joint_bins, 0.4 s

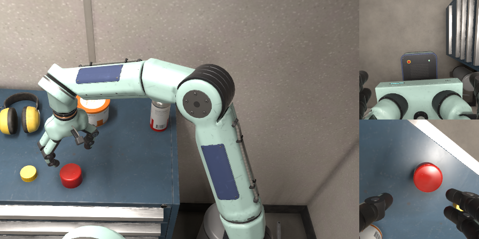R joints 20 16 -6 91 -40 73 -71, 523 -540 111, 4 -4 -100, 85 52 1, 82, tips 0 -53 177, 15 51 178, -15 52 178. L joints -54 14 -3 86 -51 116 102, 368 -15 358, 0 0 -100, 0 -100 0, 152, tips 0 92 177, 15 -91 178, -15 -91 178. Torso joints 538. Camera 328 93 1000, -11 -65 -75, -99 4 12

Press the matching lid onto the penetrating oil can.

122 132 130 131 128 132 140 139 128 128 128 128 128 128 128 128 128 128 128 128 128 128 128 128 255 128 128 128 128 128 128 128 128 128 128
